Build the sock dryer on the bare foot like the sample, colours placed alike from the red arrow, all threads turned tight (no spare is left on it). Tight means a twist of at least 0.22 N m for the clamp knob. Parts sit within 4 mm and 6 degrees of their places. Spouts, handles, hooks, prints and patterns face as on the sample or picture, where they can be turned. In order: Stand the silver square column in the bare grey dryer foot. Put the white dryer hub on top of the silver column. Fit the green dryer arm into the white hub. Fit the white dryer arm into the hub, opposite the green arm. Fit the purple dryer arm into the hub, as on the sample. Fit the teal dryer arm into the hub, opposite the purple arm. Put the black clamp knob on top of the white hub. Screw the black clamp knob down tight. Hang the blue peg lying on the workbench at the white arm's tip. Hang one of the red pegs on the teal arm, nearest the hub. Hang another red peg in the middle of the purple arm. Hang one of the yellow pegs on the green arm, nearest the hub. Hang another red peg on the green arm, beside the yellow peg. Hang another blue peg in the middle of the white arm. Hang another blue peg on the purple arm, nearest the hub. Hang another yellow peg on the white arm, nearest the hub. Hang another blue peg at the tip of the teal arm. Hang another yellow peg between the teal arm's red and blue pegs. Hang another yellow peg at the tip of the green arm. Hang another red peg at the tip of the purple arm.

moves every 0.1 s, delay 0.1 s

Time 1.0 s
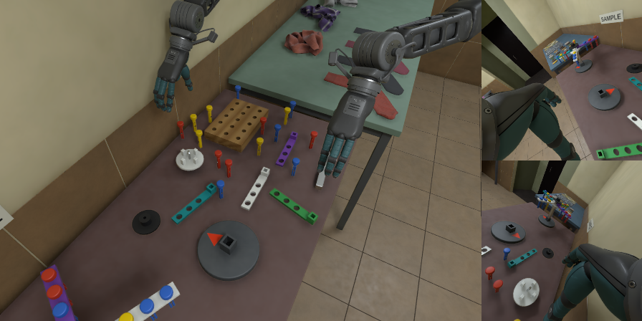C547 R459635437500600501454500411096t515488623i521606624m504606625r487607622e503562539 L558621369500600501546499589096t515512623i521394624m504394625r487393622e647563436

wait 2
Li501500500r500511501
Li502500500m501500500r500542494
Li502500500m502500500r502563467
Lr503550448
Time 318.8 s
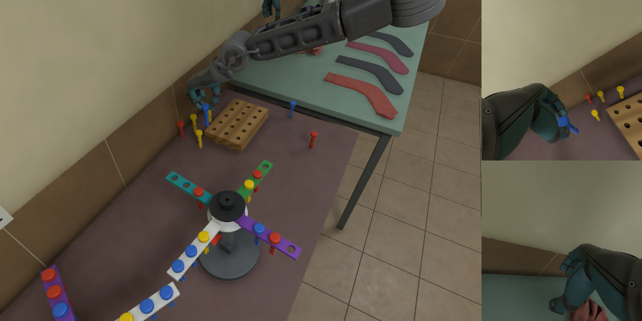C547 R538638591500600500445500584059t515509624i521584625m504584625r488585622e632601611 L479632421500600500595500470018t515469624i524436625m506436625r490457556e580543396

L485480449500489500500
L486482448500490500500
L486485447500491500500
L485488447500493500500
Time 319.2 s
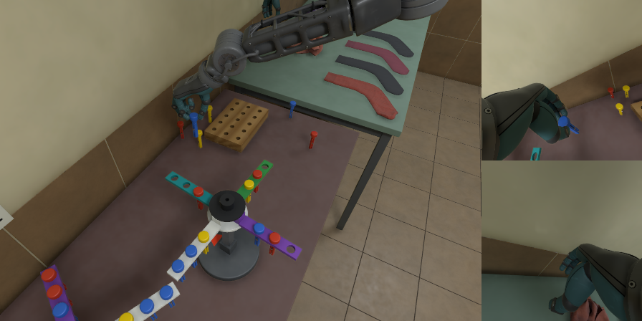C547 R538638591500600500445500584059t515509624i521584625m504584625r488585622e632601611 L474624400500600501599500484018t515469624i524436625m506436625r490457556e580542395

L484490447500494500500
L484494447499496500500e484514507
L484498446499497501500
L487504454499498501500
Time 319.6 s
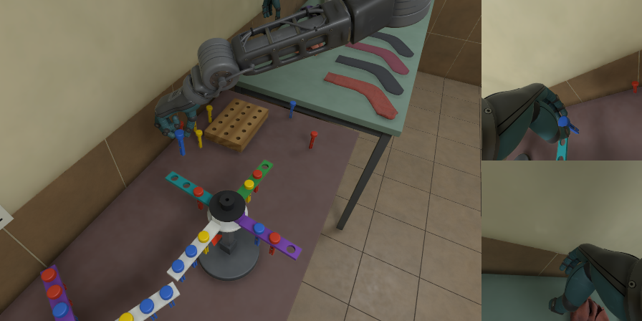C547 R538638591500600500445500584059t515509624i521584625m504584625r488585622e632601611 L468621378499600500600501490018t515469624i524436625m506436625r490457556e573548398

L491511468
L495512483
L498507493
L500502497
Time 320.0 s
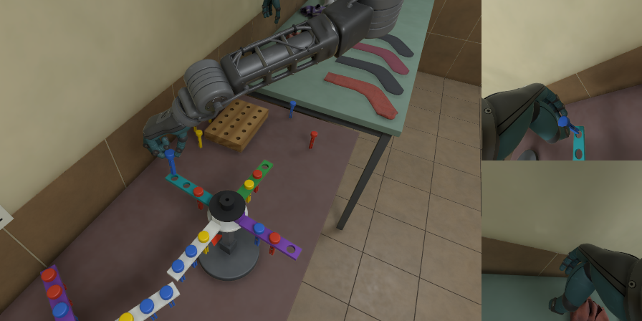C547 R538638591500600500445500584059t515509624i521584625m504584625r488585622e632601611 L465625369499600500600501491018t515469624i524436625m506436625r490457556e567553402

hold
hold
hold
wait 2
L499504499501500498500
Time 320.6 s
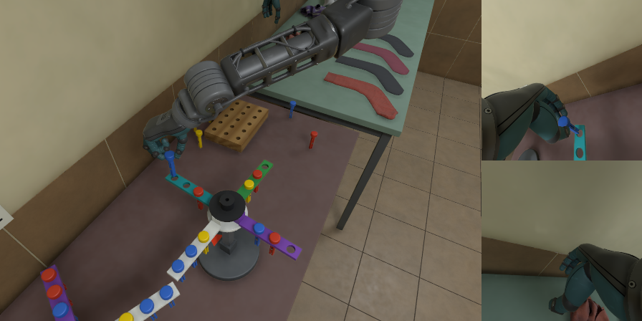C547 R538638591500600500445500584059t515509624i521584625m504584625r488585622e632601611 L465625369499600500600501491018t515469624i524436625m506436625r490457556e567553402

L498507499502499497500
L498510501
L499511501
L501518500
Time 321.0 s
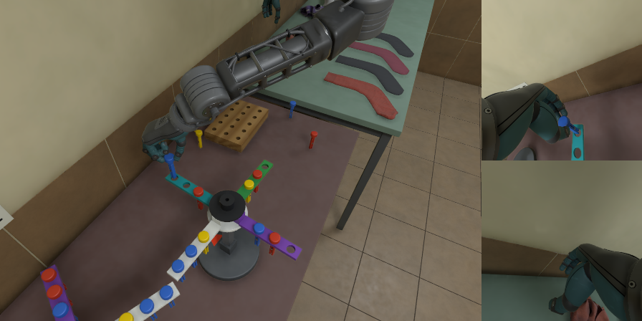C547 R538638591500600500445500584059t515509624i521584625m504584625r488585622e632601611 L465629369501600502600499492018t515469624i524436625m506436625r490457556e564556404

L500525500
L500530501
L499529501
L500523500
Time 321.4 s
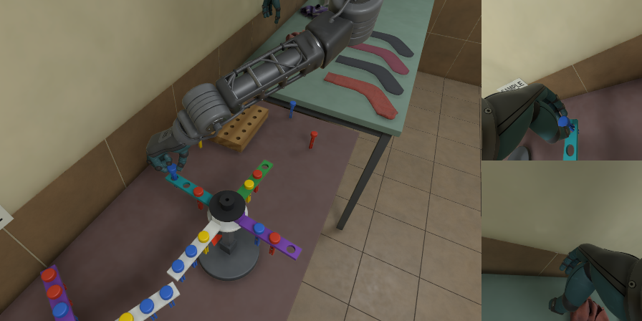C547 R538638591500600500445500584059t515509624i521584625m504584625r488585622e632601611 L465639369501600502600499492018t515469624i524436625m506436625r490457556e559561409

L500516500t500495499i500503499m500503499
L500508500t500498500i500501500m500501500
Lt500501500i500499500m500499500
Lt500503500i500496500m500497500
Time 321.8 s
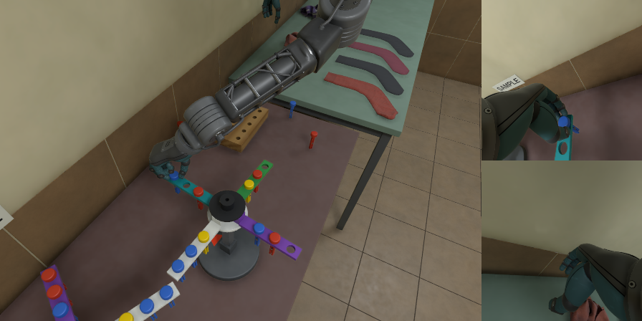C547 R538638591500600500445500584059t515509624i521584625m504584625r488585622e632601611 L465644369501600502600499492020t515470624i524435625m506436625r490457556e556563412

Lt500504500i500495500m500495500
Li500497500
Lt500503500r500501504
Lr500502506
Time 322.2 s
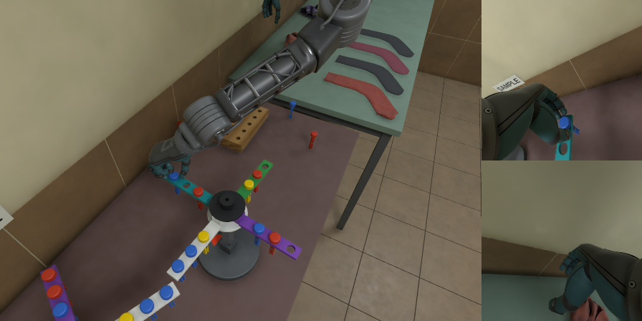C547 R538638591500600500445500584059t515509624i521584625m504584625r488585622e632601611 L465644369501600501600499492028t515474624i524431625m506431625r490458557e556563411

Li500499500r500503507
Lr500501506
hold
hold
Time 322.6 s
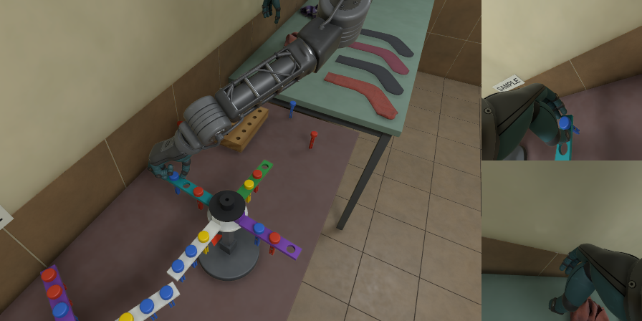C547 R538638591500600500445500584059t515509624i521584625m504584625r488585622e632601611 L465644369501600501600499492030t515475624i524430625m506431626r490460565e556563411

L501492506t500503500i500498500m500497500r500500501
L502485516500498500500
L504488532500495500500r500500501e534482475
L504497547500493500500
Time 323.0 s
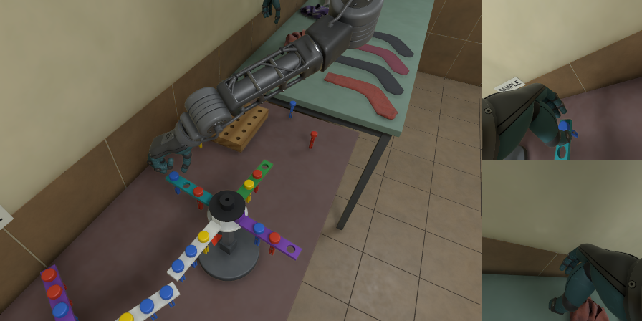C547 R538638591500600500445500584059t515509624i521584625m504584625r488585622e632601611 L465640375501600501600499496035t514478624i524428625m506428626r490460566e565560405

L505507557500492500500
L504513558500490501500
L504518555501489501500
L503521554501488501500
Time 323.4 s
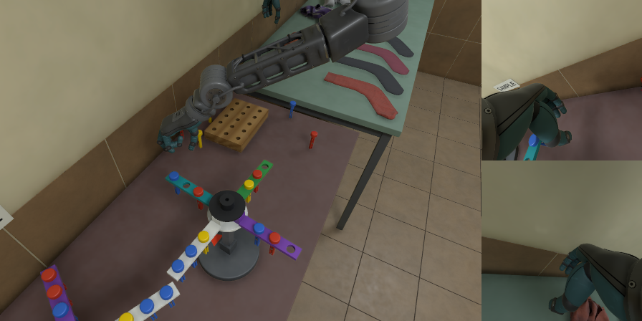C547 R538638591500600500445500584059t515509624i521584625m504584625r488585622e632601611 L467644397501600501600499508035t514478624i524428625m506428626r490460566e571555401

L503522553500488500500
L502521553500489501500
L501521552500489501500
L502523551500490500500
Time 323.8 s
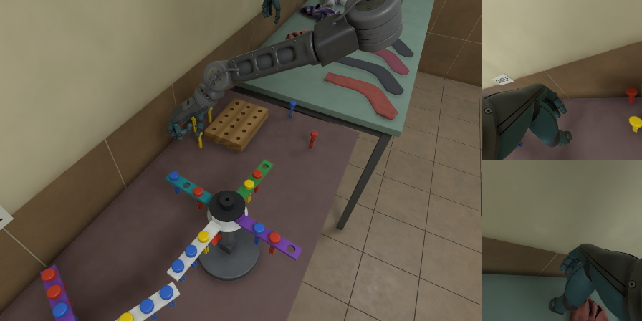C547 R538638591500600500445500584059t515509624i521584625m504584625r488585622e632601611 L468653419500600501597499523035t514478624i524428625m506428626r490460566e570564405

L502525550499490500500
L503526549499491501500e492530523
L503530547500492501500
L503532542500493500500
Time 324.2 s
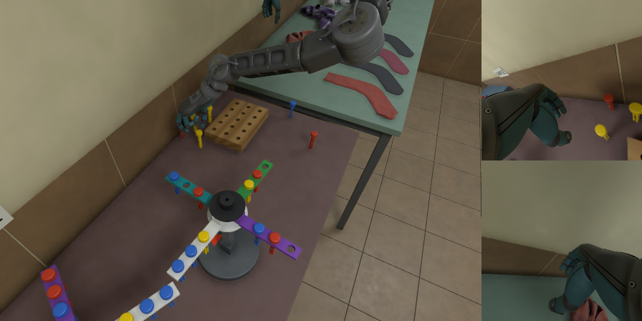C547 R538638591500600500445500584059t515509624i521584625m504584625r488585622e632601611 L469664438500600501594500535035t514478624i524428625m506428626r490460566e567576414

L503531530500495500500
L502525518500497500500
L501515507
hold
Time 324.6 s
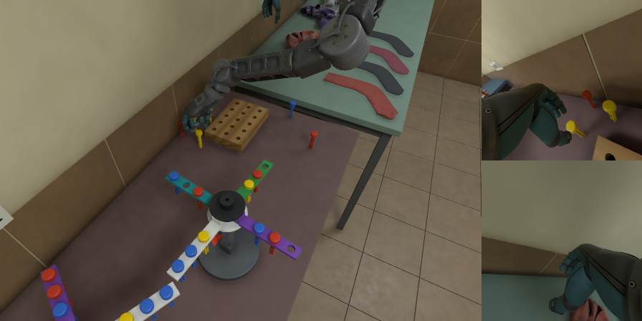C547 R538638591500600500445500584059t515509624i521584625m504584625r488585622e632601611 L469674447500600501592500540035t514478624i524428625m506428626r490460566e565584423

L500501500
hold
hold
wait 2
L500505501
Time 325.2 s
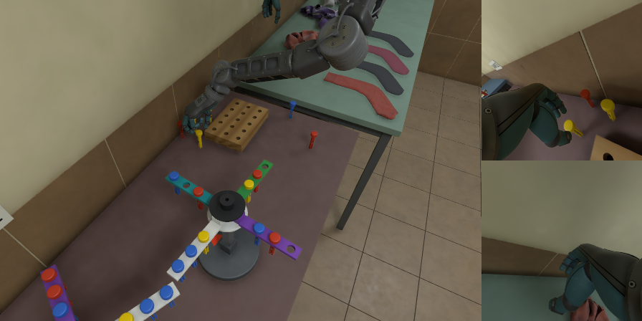C547 R538638591500600500445500584059t515509624i521584625m504584625r488585622e632601611 L469675447500600501592500540035t514478624i524428625m506428626r490460566e565584423

L500510501
L501513502500500499500
L501512501
L500507501
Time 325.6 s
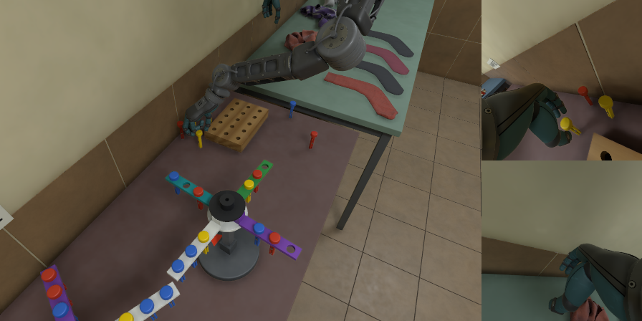C547 R538638591500600500445500584059t515509624i521584625m504584625r488585622e632601611 L470679448501600501592499540035t514478624i524428625m506428626r490460566e565586425

hold
L500500500
Lt501494500i500505500m500506499
Lt501498500i500501500m500501499
Lt501494499i499502500m500503499r500500498
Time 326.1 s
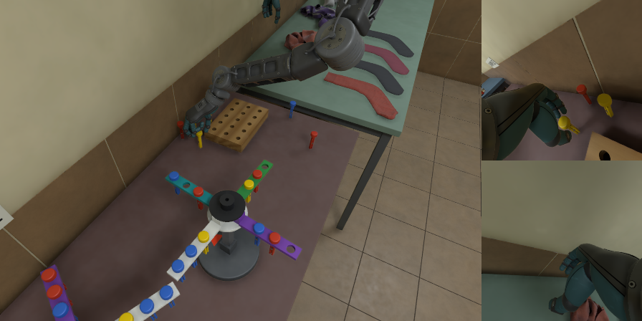C547 R538638591500600500445500584059t515509624i521584625m504584625r488585622e632601611 L470680448501600501592499540029t515475624i524431625m506431625r490460566e565586426

Lt500496500i500504500m500504500r499500500
Lt500497500i500504500m500509500r500500501
Lt500498501i500504501m500504501r500500501
Lt500497500i500504500m500504500
Lt500501500i500505500m500499500
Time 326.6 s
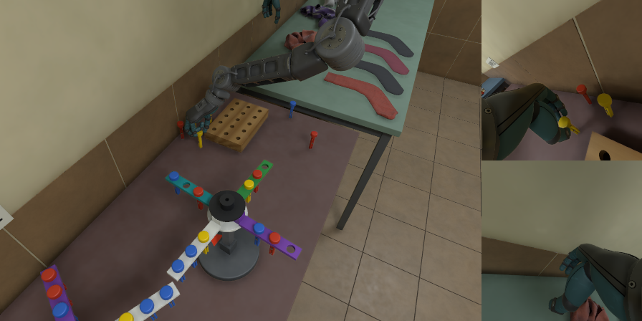C547 R538638591500600500445500584059t515509624i521584625m504584625r488585622e632601611 L470680448501600501592499540021t515472624i524435626m506436625r490460566e565586426

Lt500497499i500501499m500502499r500500499
Lt500494498i499501499m500503499r500500497
hold
Li500502499r500500497
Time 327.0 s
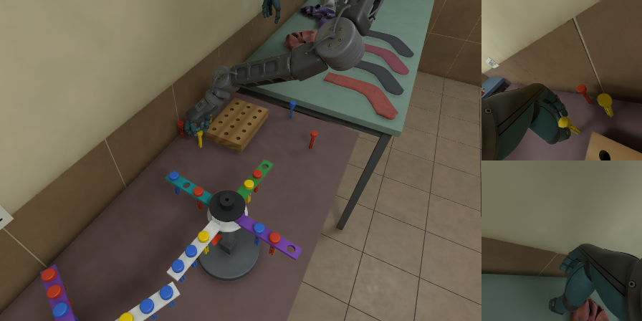C547 R538638591500600500445500584059t515509624i521584625m504584625r488585622e632601611 L470680448501600500592499540019t515471624i524436625m506437625r490460564e565586426

Lt500495499i500503499m500504499r500500497
hold
Lr500500497
Lt500494499r500499498
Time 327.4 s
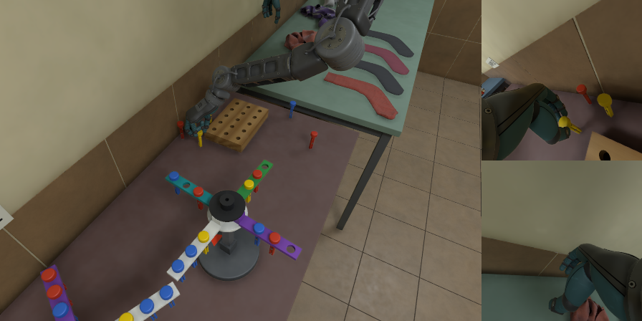C547 R538638591500600500445500584059t515509624i521584625m504584625r488585622e632601611 L470680448501600501592499540019t515471624i524437625m506437625r490460561e565586426

L500494497r500499498
L500483492500499500500t500493499
L501471481500498500500r500499498
L502463469500497500500e508475471
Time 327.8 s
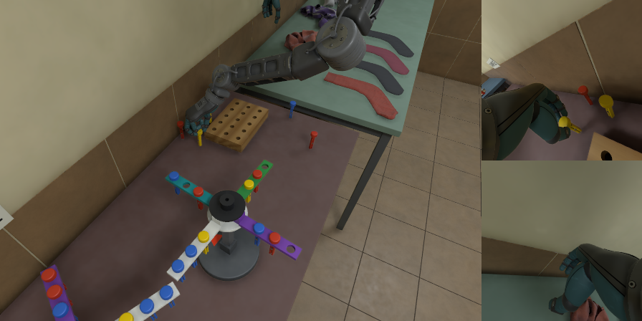C547 R538638591500600500445500584059t515509624i521584625m504584625r488585622e632601611 L470675446501600500591499541018t515471624i524437625m506437625r490459559e566583422

L503460459500497500500m500504498r500499499e509470468
L503461455500496500500e510469469
L503463454500496500500t501493498e510470473
L502464453500495500500t501492498r500500499e510469476
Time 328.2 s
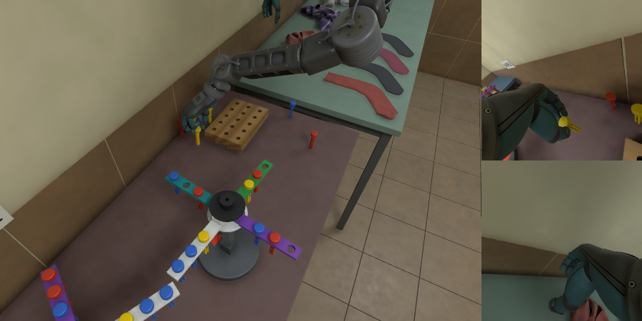C547 R538638591500600500445500584059t515509624i521584625m504584625r488585622e632601611 L471660430501600500589499545018t515471624i524437625m507437625r490458557e570571409

L502464452500495500500
L502465452500495500500
L502465453500494500500
L501465453500494500500t500492498i499503500m499505499r500499500
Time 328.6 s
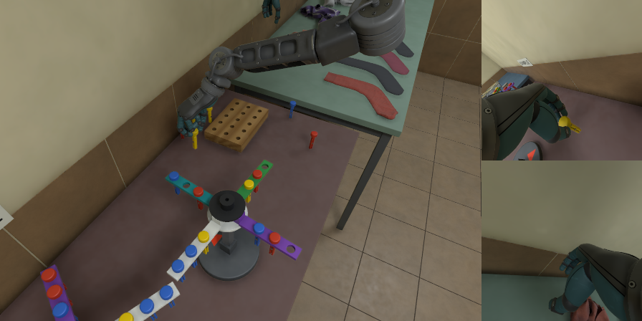C547 R538638591500600500445500584059t515509624i521584625m504584625r488585622e632601611 L472645411500600500586500551018t516470624i524436625m507437625r490458556e575559402

L501465453500494500500
L501465452500494500500m500505498
L501466451500493500500r500500499
L500468450500493500500
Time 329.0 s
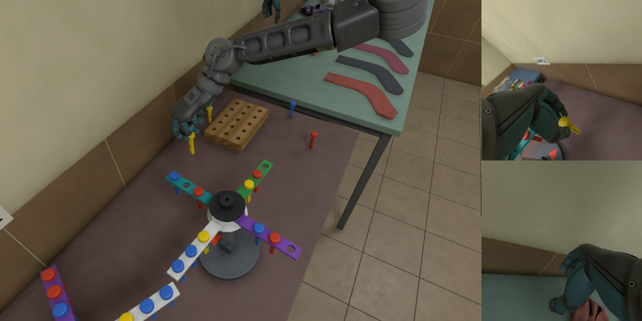C547 R538638591500600500445500584059t515509624i521584625m504584625r488585622e632601611 L473631392500600500581500558018t516470624i523436626m506438625r490457556e578548397

L500475448500493500500
L500484445500493500500
L500497452500493500500
L500508466500495500500
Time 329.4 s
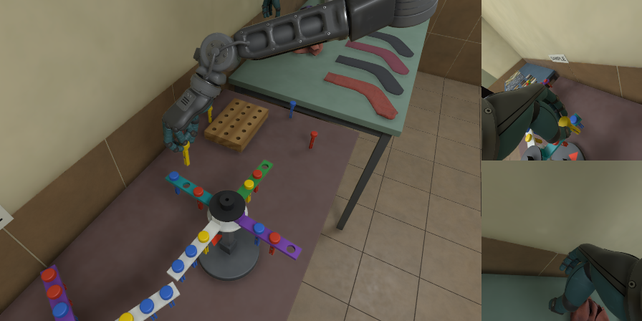C547 R538638591500600500445500584059t515509624i521584625m504584625r488585622e632601611 L473622371500600501575500566018t516470624i523436626m507438625r490457555e577546397

L500513483499497500500
L500509493
hold
hold
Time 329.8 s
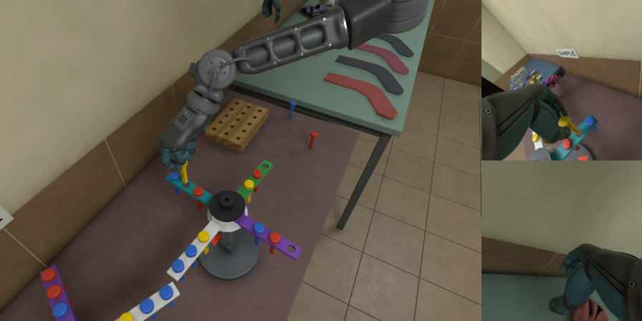C547 R538638591500600500445500584059t515509624i521584625m504584625r488585622e632601611 L473625364499600500573500569018t516470624i523436626m507438625r490457555e576549398

hold
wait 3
L500503499501500498500
L500506499501501497500
L500509500
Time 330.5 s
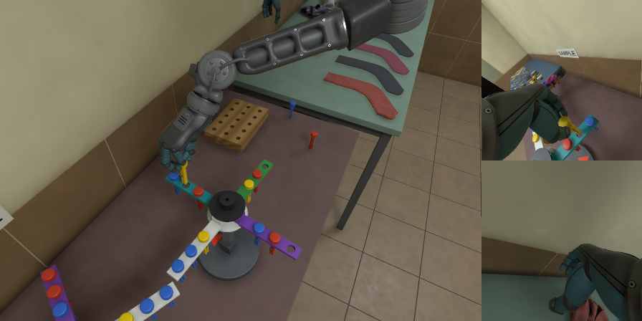C547 R538638591500600500445500584059t515509624i521584625m504584625r488585622e632601611 L473626364501600501573499569018t516470624i523436626m507438625r490457555e575550398

L500511500
L500518500
L500525500
L500530501
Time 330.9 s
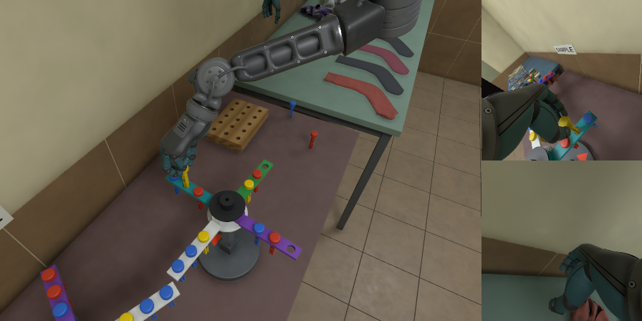C547 R538638591500600500445500584059t515509624i521584625m504584625r488585622e632601611 L473632364502600501573498568018t516470624i523436626m507438625r490457555e573554400

L500530501
L500524501
L500517500t499494498i500502499m499504498
L500509500t500498500i500501500m500501500
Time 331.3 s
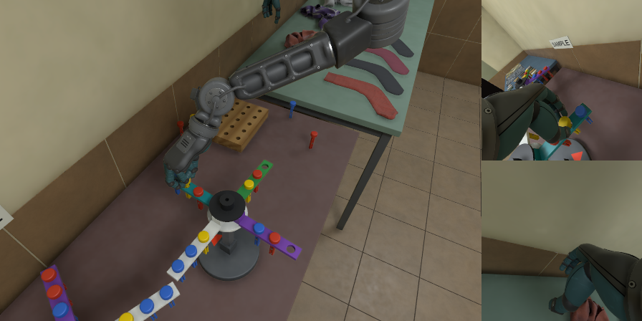C547 R538638591500600500445500584059t515509624i521584625m504584625r488585622e632601611 L473643364502600501573498568018t516470624i523436626m507438625r490457555e571560403

Lt500501500i500499500m500499500
Lt500503500i500496500m501497500
Lt500505500i500494500m500495500
Lt500505500m500494500r500502504
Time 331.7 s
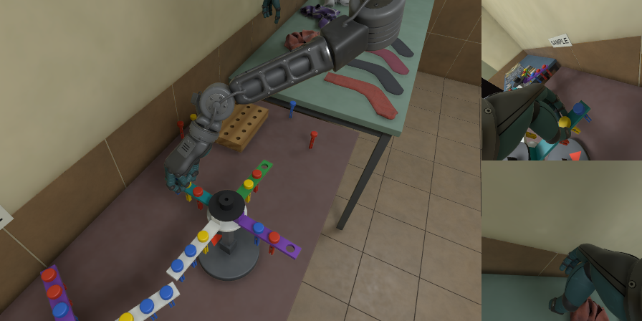C547 R538638591500600500445500584059t515509624i521584625m504584625r488585622e632601611 L473644364502600501573498568023t515473624i524434625m507435625r490457555e571560403

Lt500503500r500501505
Lt500501500r500501505
Lr500501506
Lr500501505
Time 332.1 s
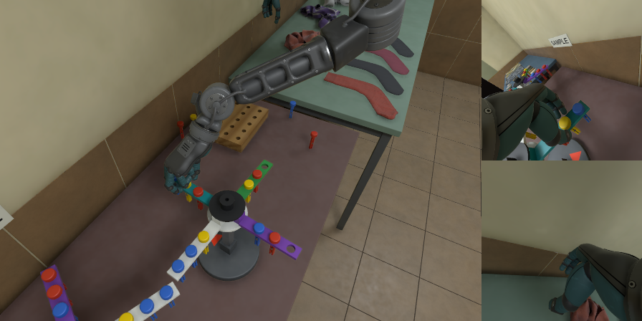C547 R538638591500600500445500584059t515509624i521584625m504584625r488585622e632601611 L473644364502600501573498568031t515477624i524430626m507430625r490459561e571560403

Lr500501504
hold
hold
L501490504500503500500t500502500i500498500m500498500e504489494
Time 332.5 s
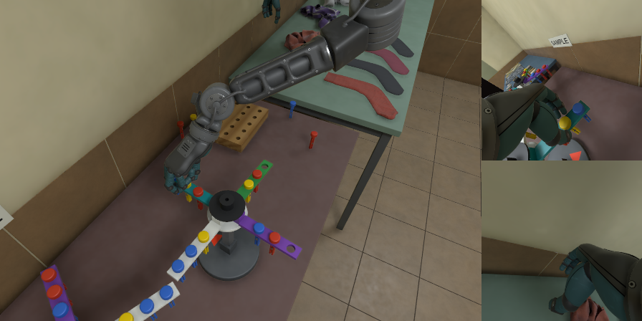C547 R538638591500600500445500584059t515509624i521584625m504584625r488585622e632601611 L473644364502600501573498568031t515477624i524430626m507430625r490460566e571560403

L502481509500507500500
L503477517500513500500
L504483526500517500500
L504488533500520500500
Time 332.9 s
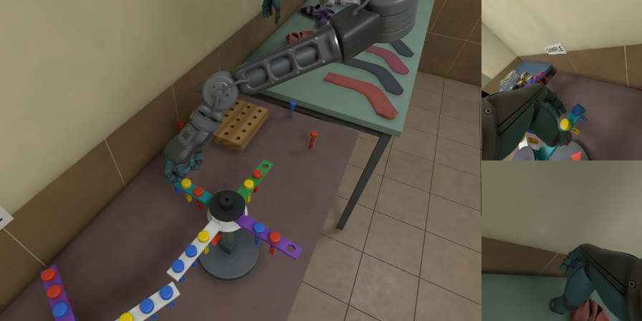C547 R538638591500600500445500584059t515509624i521584625m504584625r488585622e632601611 L474637370502600500583498556035t515478624i524428626m507428625r490460566e575552399

L504492535500520500500
L504495537501520500500
L505497539501520500500
L505500541501520500500
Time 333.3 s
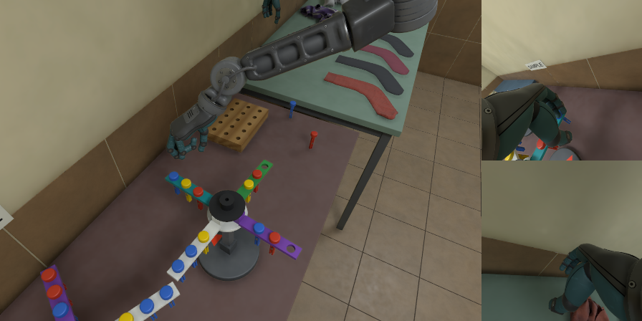C547 R538638591500600500445500584059t515509624i521584625m504584625r488585622e632601611 L475634385502600499595499531035t515478624i524428626m507428625r490460566e579547397

L505502544500520500500
L504504547500520500500
L504507550501520500500
L504509552501519500500
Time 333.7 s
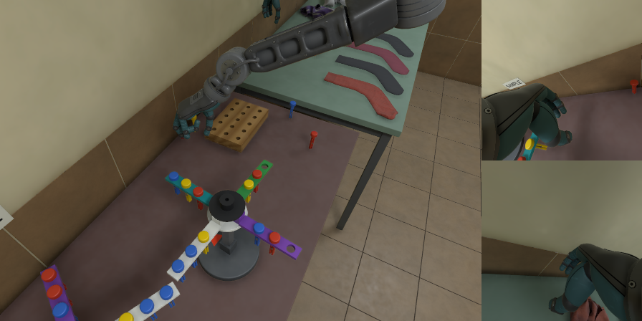C547 R538638591500600500445500584059t515509624i521584625m504584625r488585622e632601611 L477636403501600499600499503035t515478624i524428626m507428625r490460566e580546396

L504509554501519501500
L503510555500520501500
L502511555500520500500
L501511555501520500500
